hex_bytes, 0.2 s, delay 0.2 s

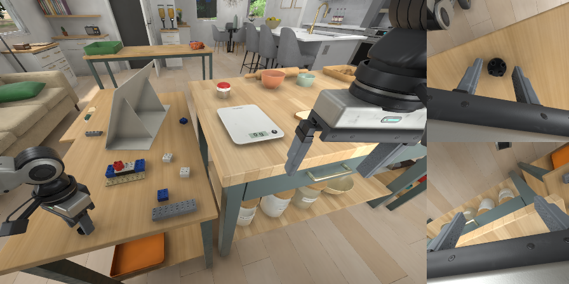R 187 193 161, 0 100 0, -100 0 3, 110. L -356 438 167, -6 98 -17, -95 0 32, 48. Base. Camera 462, 0 65 76, 100 0 0

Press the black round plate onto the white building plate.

8008008008008008000007FC7FF80A802807804FFF800800800
